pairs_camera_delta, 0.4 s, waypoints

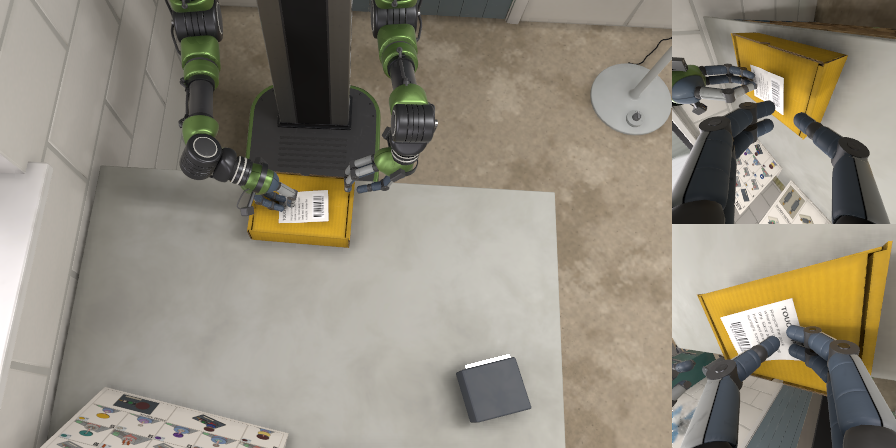R -117 -49 1431, 44 39 81, -88 -1 48, 8, tips 0 -13 145, 12 11 147, -12 12 146. L 45 -85 1387, -69 39 61, 72 30 62, 21, tips 0 19 145, 12 -18 146, -12 -19 147. Base. Camera 1435, -1 -31 -95

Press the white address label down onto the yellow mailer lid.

R: position x=-1 y=+0 z=+5 rotation rx=+0.6 ry=-0.3 rz=+0.1 grip=+20 thumb thumb_x=+0 thumb_y=+0 thumb_z=+0 index index_x=+0 index_y=+18 index_z=+5 middle middle_x=+0 middle_y=+21 middle_z=+6 | L: position x=+3 y=-3 z=-7 rotation rx=-0.4 ry=+0.0 rz=+0.0 grip=+24 thumb thumb_x=+0 thumb_y=+15 thumb_z=+1 index index_x=+0 index_y=-15 index_z=+1 middle middle_x=+0 middle_y=-14 middle_z=+0 | base forward=+0 left=+0 turn_left=+0.0
